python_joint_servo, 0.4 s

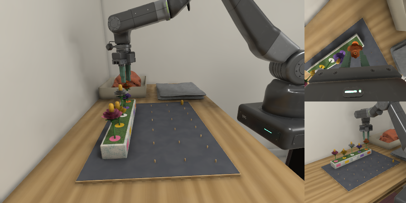R joints 15 54 49 0 77 22, 680 -235 164, 0 0 -100, -61 -79 0, 26. Torso joints 441. Camera 673 522 309, -14 -94 -33, -99 16 -3
arm.servo_j([0.264, 0.938, 0.851, -0.001, 1.350, 0.390])
arm.gripper.move(0.026)
torso.move(0.441)

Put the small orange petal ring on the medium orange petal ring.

arm.servo_j([0.264, 0.948, 0.864, -0.001, 1.328, 0.389])
arm.gripper.move(0.038)
